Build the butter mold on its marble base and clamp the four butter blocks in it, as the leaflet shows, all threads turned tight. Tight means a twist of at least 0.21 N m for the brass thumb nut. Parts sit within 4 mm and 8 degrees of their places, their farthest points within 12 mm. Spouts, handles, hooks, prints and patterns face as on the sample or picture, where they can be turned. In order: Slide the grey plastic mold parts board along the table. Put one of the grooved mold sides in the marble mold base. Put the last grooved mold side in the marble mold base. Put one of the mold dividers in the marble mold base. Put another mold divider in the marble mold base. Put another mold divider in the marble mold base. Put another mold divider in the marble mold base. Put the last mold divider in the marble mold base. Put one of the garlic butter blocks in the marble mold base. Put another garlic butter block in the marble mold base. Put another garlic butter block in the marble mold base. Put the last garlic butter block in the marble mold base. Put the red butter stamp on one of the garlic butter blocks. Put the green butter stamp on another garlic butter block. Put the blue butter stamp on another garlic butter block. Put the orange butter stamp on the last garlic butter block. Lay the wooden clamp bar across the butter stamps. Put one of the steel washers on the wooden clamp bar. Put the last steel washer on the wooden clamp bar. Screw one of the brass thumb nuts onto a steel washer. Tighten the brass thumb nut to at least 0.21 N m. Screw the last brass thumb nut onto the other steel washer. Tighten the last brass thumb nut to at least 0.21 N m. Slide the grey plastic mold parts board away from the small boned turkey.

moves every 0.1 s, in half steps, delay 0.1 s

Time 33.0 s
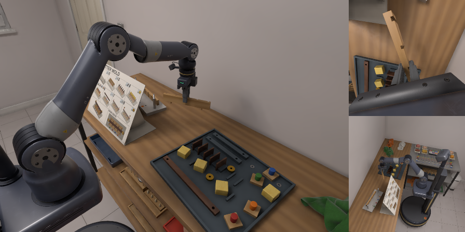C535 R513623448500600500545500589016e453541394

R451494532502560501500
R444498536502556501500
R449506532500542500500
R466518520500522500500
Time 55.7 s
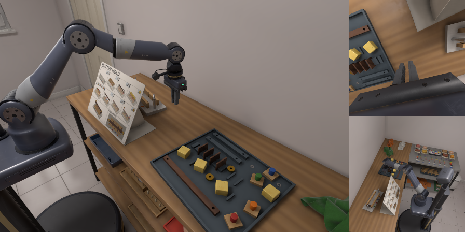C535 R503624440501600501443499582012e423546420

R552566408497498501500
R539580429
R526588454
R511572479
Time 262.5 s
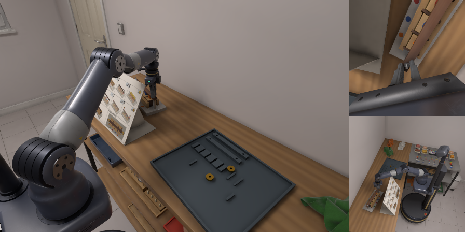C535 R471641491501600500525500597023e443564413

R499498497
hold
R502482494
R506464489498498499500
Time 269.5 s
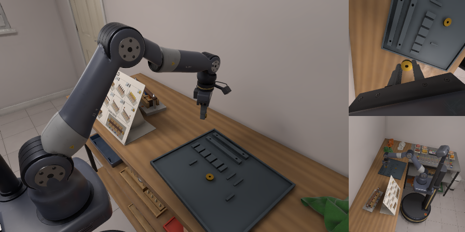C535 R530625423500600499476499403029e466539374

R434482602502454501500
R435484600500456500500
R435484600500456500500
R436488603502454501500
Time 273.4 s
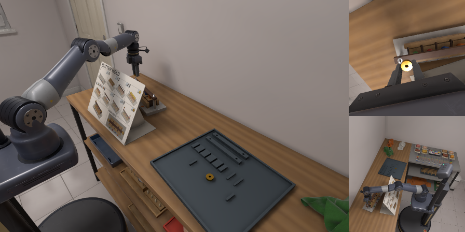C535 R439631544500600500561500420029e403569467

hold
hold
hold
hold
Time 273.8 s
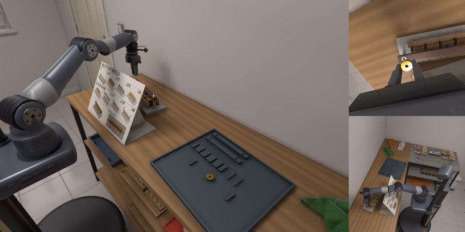C535 R437631546500600500560500420029e400569470

hold
hold
hold
R499500502
R497504508
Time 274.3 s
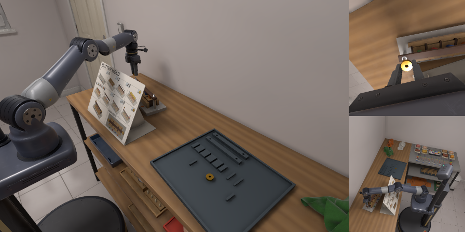C535 R437631546500600500561500420029e400569470

R496510507
R497512501
R501506498
hold
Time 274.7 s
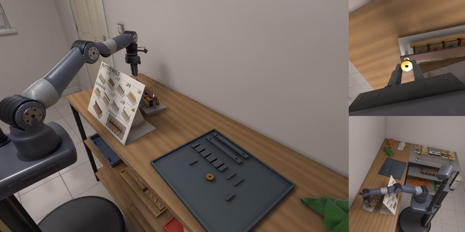C535 R436633548500600500561500420029e400572472

hold
hold
R499500497
R499504497
R499506497500502500500
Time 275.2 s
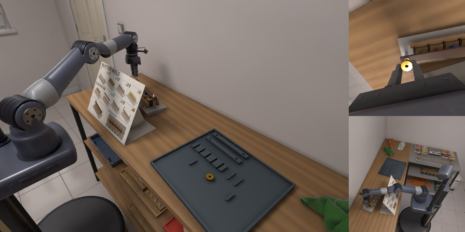C535 R436634548500600500561500420029e400573472

R501506496
R501506496
R499506497
R499508497
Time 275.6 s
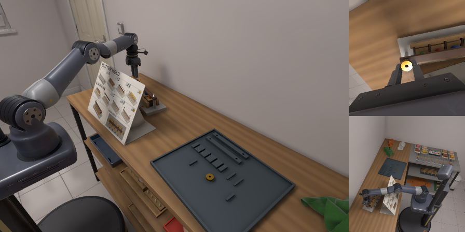C535 R437635548500600500560500420029e400573472

R499508497
R501506496
R501506496
R499504496
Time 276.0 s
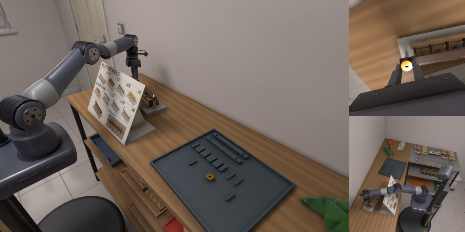C535 R436638548500600500560500420029e400574472

R499504496
hold
hold
R499502497500548500500
R499500497500596500500
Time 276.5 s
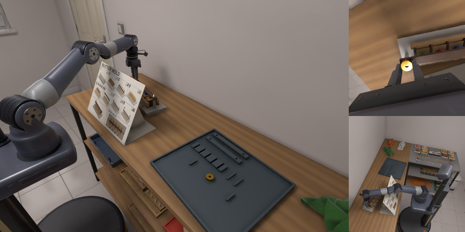C535 R436638548500600500560500420029e400573472

R501500498500614500500
R501500498500616500500
R501500496500616500500
R501500496500614500500
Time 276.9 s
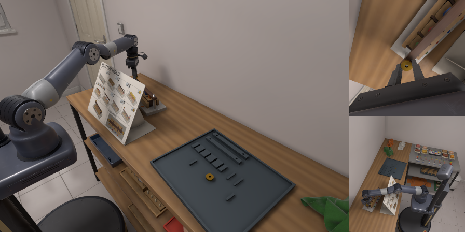C535 R436638549501600500487500401029e400574472

R501500496499614502500
R501500496499616502500
R501500496500614500500
R502500494500616500500
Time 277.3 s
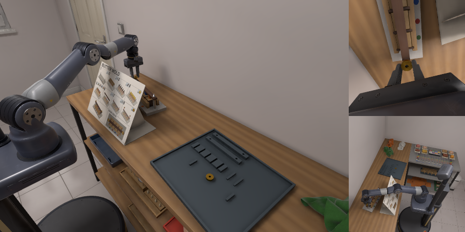C535 R437638549500600500416500445029e400575472

R502500494500614500500
R502500494499614502500
R501498496500614500500
R501498496500614500500
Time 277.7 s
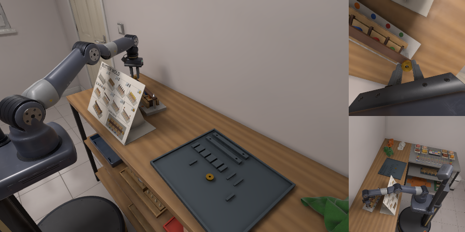C535 R437638548500600500404500528027e400574472

R501498496500614500500
R502498494500614500490
R502498494499614502500
R500498494499614502500
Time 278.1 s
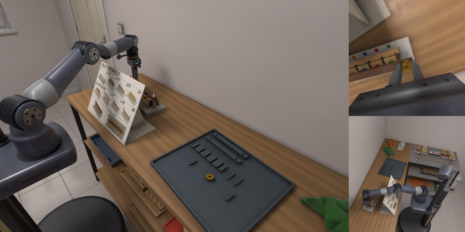C535 R437638548500600501459499591027e400573472

R500498494500616500500
R500498494498616499500
R500498494499612502500
R500498494499614502500
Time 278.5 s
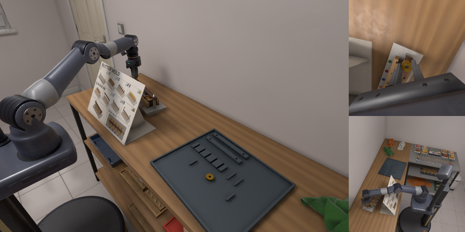C535 R437638549500600501541499591027e400573472

R498498493497616501500
R498498493497614501500
R498498493497614501500
R498498493497604501500
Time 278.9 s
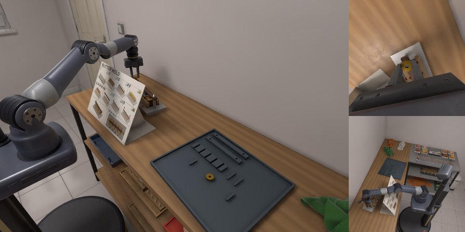C535 R437638549500600501596499527027e400572472

R498498493499564502500
R498498493499522502500
hold
hold
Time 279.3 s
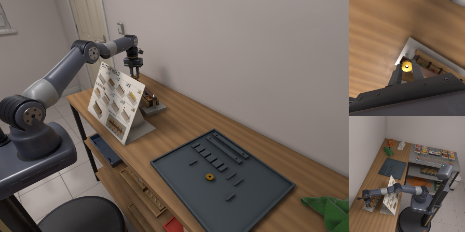C535 R437638549501600501597499477027e400572472

R499498496500500500500
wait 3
R499498497500500500500
hold
hold
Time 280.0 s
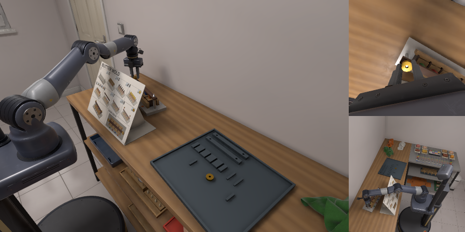C535 R437638549501600501597499476027e400573472

hold
R499498496500490500510
R497498495499448502500
R497498495499406502500
R499498496500386500500
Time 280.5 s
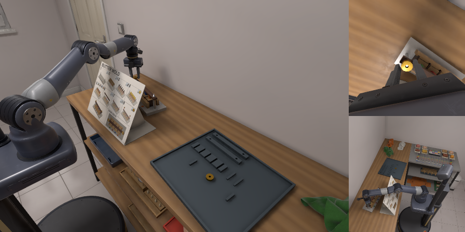C535 R436638548500600501600500493037e400573472

R501498496501382498500
R501498496501382498500
R499498497500380500500
R499498497500382500500
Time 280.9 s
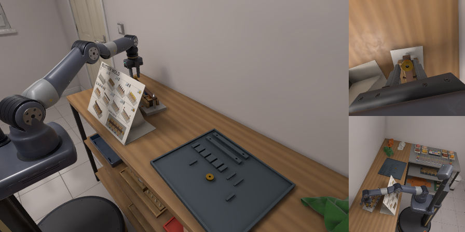C535 R437638548501600500569499572037e400573472

R501498498502380501500
R501496496502382501500
R501498496500382500500
R499498497500382500500
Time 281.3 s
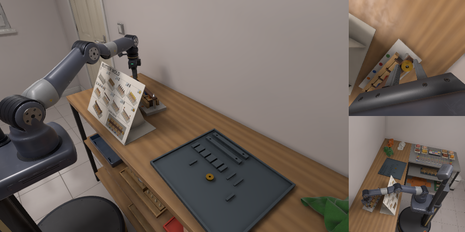C535 R437638548500600501476499597037e400573472

R499498497500380500500
R499496497501378498500
R499498496501380498500
R501498496500382500500
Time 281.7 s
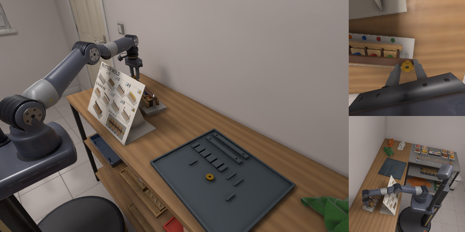C535 R437638548500600500414500551037e400574472

R501498498500380500500
R499498497500380500500
R499496496500382500500
R501498496502382501500
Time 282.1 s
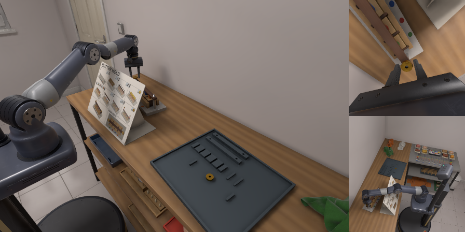C535 R437638548500600499406500465037e400574472

R501498498502380501500
R499498497501382498500
R499498497501380498500
R499498497500382500500
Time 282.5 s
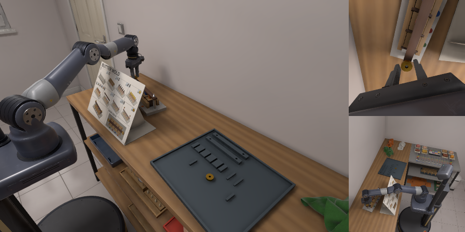C535 R437638548500600500469500405037e400574472

R501498496500382500500
R501498496502380501500
R501496498502390501500
R499498497501432498500
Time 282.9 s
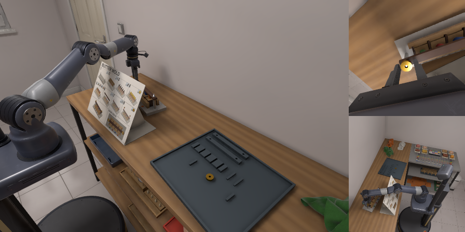C535 R437638548500600500563500423037e400574472

R499498497501476498500
hold
hold
hold
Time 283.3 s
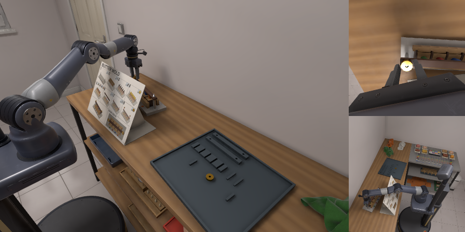C535 R437638548501600500578500437037e400573472

hold
R499498496499546502482
R499498496499592502500
R501498498500610500500
R501498498500610500500
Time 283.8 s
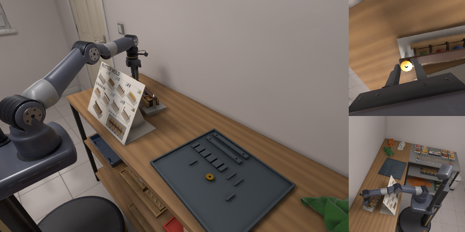C535 R437638548500600500543500410037e400574472

R499498497500612500500
R499498496500610500500
R499498496500610500500
R500498494500612500500
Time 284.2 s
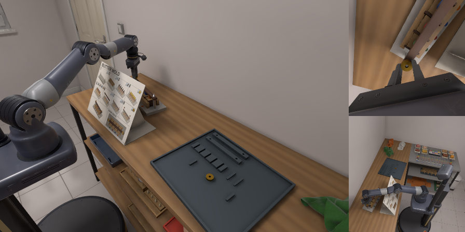C535 R437638549500600500472500404027e400574472

R500498494500610500500
R500498494500612500500
R500498494500612500500
R500496494500612500500
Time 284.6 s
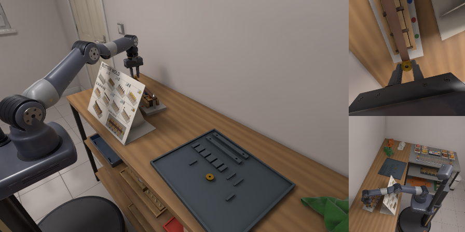C535 R437638549501600500410501456027e400573472

R500496494499612502500
R500496494499610502500
R500496494500610500500
R498496493500610500500
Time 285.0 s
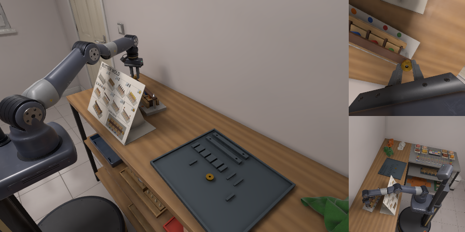C535 R437638549501600500411500546027e400573472

R498496493499612502500
R497496495499612502500
R497496495500612500500
R497496495502612501500
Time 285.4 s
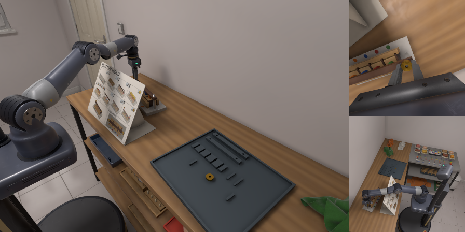C535 R437638549501600500464500593027e400574472

R497496495501612503500
R497496495501612503500
R497496495500610500500
R497496495500608500500
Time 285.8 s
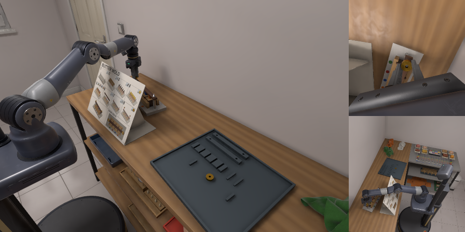C535 R437638548500600500546499589027e400573472

R497496495500610500500
R499496496499612502500
R499496496501612503500
R499496496500602500500
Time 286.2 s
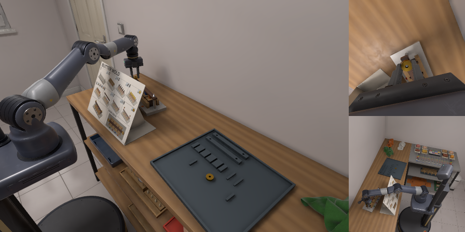C535 R437638548500600500599500516027e400573472

R499496497500564500500
R499496497500522500500
hold
hold
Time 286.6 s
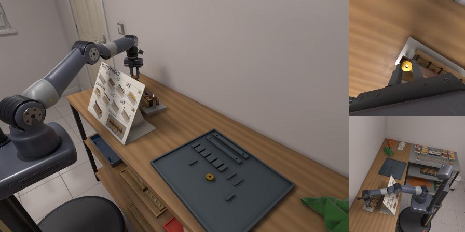C535 R437638548501600500597499477027e400573472

hold
hold
R499494496
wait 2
R499494496500450500510
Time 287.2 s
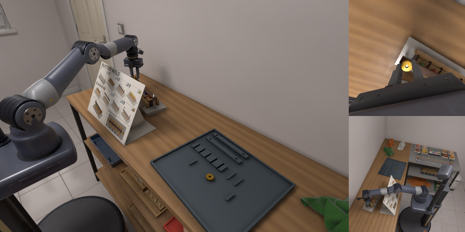C535 R437638548501600500597499477027e400573472

R499494496500400500500
R499494496502384501500
R499500497502384501500
R501502498500380500500
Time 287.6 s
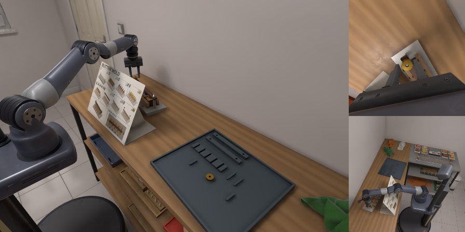C535 R437637548500600501594500535037e400573472

R499500497500380500500
R499500496500382500500
R499498496503382499500
R501498496503380499500
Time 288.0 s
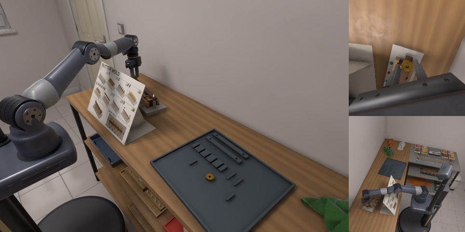C535 R436638548500600500531500595037e400573472

R501496496500380500500
R499500497500382500500
R499500497500380500500
R499496497501380498500
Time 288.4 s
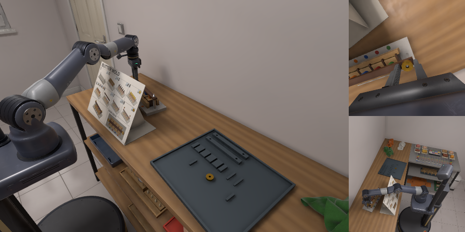C535 R437638548499600500446499584037e400574472

R499498496501382498500
R499498496500382500500
R501498498500380500500
R501498498502378501500
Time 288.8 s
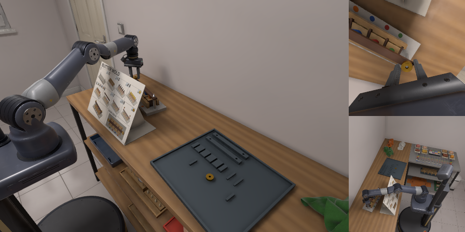C535 R436638548500600500401500510037e400574472

R499498496502380501500
R499498496500382500500
R501498498501380498500
R501498498501380498500
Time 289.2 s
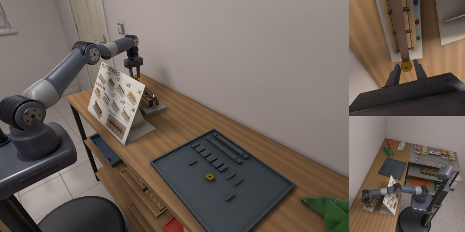C535 R437638548500600500430499428037e400574472

R499496496500382500500
R499498496500380500500
R499498497502380501500
R499498497502380501500
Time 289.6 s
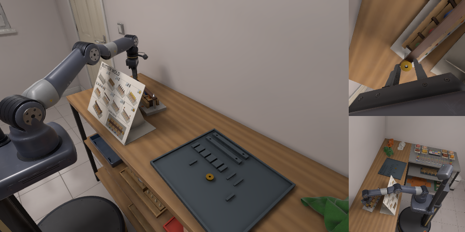C535 R437638548500600499523499403037e400574472

R501498498500388500500
R501498498501432498500
hold
R499496496502496501500
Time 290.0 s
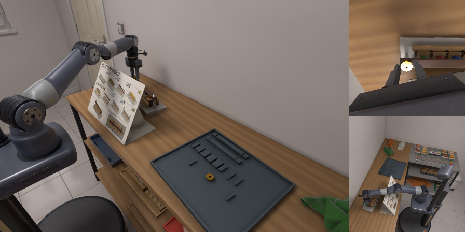C535 R437638548501600500577499436037e400574472

hold
hold
hold
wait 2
R501500498
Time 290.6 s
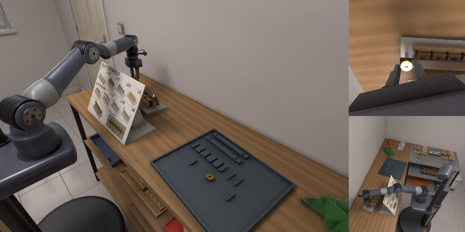C535 R437638548500600500578500437037e400573472

hold
R499500496
hold
hold
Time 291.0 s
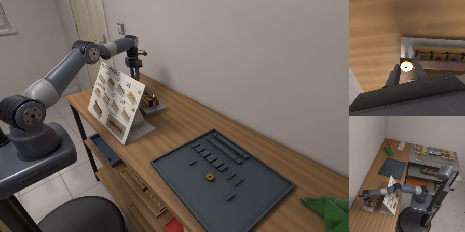C535 R437638548500600500578500437037e400573472

R501498498500546500482
R501498498500592500500
R499498497500610500500
R499498496500612500500
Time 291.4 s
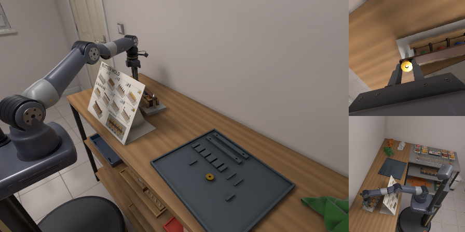C535 R437639548500600500544500410028e400573472

R499498496500612500500
R499498496499610502500
R500496494499608502500
R500496494500610500500
